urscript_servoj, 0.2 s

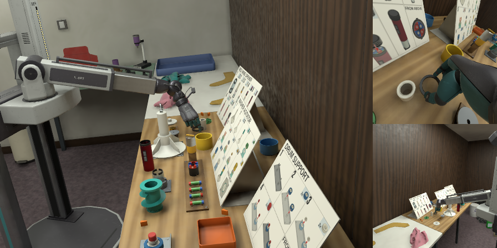R joints -33 73 185 -36 -59 104, 696 321 799, 16 25 -96, 64 -76 -9, 25, tips 15 13 122, 16 75 123, 7 32 75, -8 29 68, -17 31 59. Torso joints 696. Base. Camera 1333 -1405 1555, -35 86 -37, 94 33 -10
servoj([-0.5767, 1.2670, 0.185, -0.6220, -1.0250, 1.8181])
rq_move(186)
set_thumb([0.015, 0.013, 0.122])
set_index([0.016, 0.075, 0.123])
set_middle([0.007, 0.032, 0.075])
set_ring([-0.008, 0.029, 0.068])
set_little([-0.017, 0.031, 0.059])
set_torso([0.696])
set_base([0.000, 0.000, 0.0000])

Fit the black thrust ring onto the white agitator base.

servoj([-0.5673, 1.3176, 0.168, -0.5993, -1.0474, 1.7523])
rq_move(228)
set_thumb([0.016, 0.025, 0.121])
set_index([0.016, 0.065, 0.122])
set_middle([0.007, 0.031, 0.073])
set_ring([-0.008, 0.028, 0.065])
set_little([-0.016, 0.031, 0.058])
